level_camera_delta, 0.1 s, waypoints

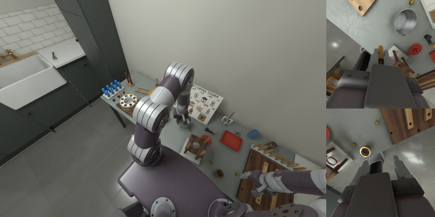R 469 729 22, 0 100 1, 61 1 -80, 70. L 117 732 411, 0 100 1, 100 0 -3, 17. Base. Head 39 54. Camera 970, 0 81 58, 100 0 0

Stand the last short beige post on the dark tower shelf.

R500500500 L542483464499500500483 B500499500 E499500
